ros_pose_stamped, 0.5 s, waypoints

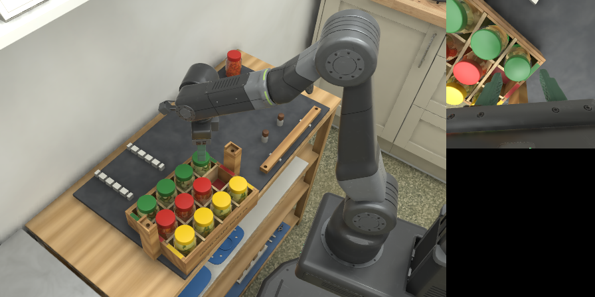R 508 -2 150, 0 0 -100, 48 -88 0, 58. Base. Camera 158 679 1056, 25 -59 -77, -91 -42 3
pose: {position: {x: 0.5081, y: -0.0022, z: 0.1499}, orientation: {x: 0.968, y: 0.250, z: 0.000, w: 0.001}}
gripper: {position: 0.0585}
base: {forward: 0.0000, left: 0.0000, turn_left: 0.000}

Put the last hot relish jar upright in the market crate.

pose: {position: {x: 0.5322, y: -0.1091, z: 0.1686}, orientation: {x: 0.969, y: 0.249, z: 0.000, w: 0.001}}
gripper: {position: 0.0725}
base: {forward: 0.0000, left: 0.0001, turn_left: 0.000}
